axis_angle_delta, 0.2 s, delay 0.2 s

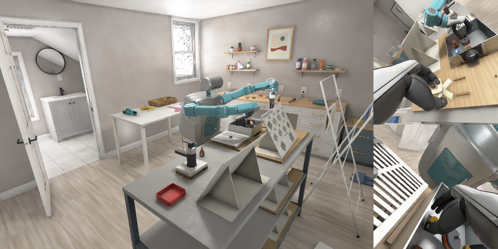R 431 24 68, 0 0 -100, -100 -3 0, 34, tips 14 20 125, 21 69 126, 5 69 126. L 531 392 192, 0 0 -100, -46 89 0, 35, tips 15 -22 124, 21 -71 125, 4 -72 125. Base. Camera 1250 -1462 665, -66 68 -32, 73 69 -4

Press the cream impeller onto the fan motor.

right position: -2.6 0.9 0.0; rotation: 0.11 0.99 0.00 0.2; gripper: 2.7; thumb: 0.1 0.7 -0.2; index: 0.0 0.1 0.0; middle: 0.0 0.0 -0.1
left position: 0.0 0.0 0.0; thumb: 0.0 0.0 0.0; index: 0.1 0.0 0.0
base: 0.0 0.0 0.0
